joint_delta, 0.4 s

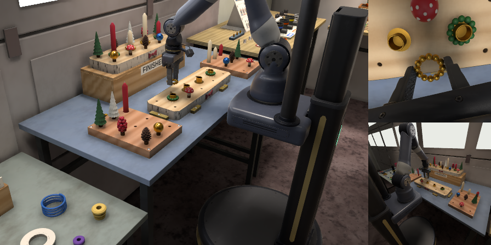R joints -14 33 101 0 45 6, 443 96 96, 0 0 -100, -14 99 0, 48. Torso joints 522. Base. Camera -281 1282 680, 42 -76 -49, -86 -50 4

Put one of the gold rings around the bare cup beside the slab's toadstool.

R559457589498459413490 B500500500
